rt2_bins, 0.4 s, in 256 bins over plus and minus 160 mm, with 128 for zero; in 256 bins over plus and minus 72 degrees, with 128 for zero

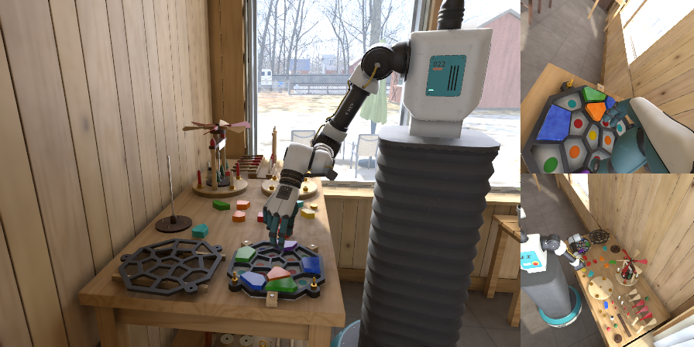R 394 -361 80, -1 -6 -100, 100 -7 0, 60, tips 15 9 124, 24 84 126, 6 84 125, -10 41 65, -22 40 58. Base. Camera 1131 -130 489, -89 -36 -29, -37 93 0

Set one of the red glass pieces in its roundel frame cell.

0 67 110 128 130 127 101 95 128 128 128 128 128 128 128 128 128 128 128 128 128 127 130 128 128 128
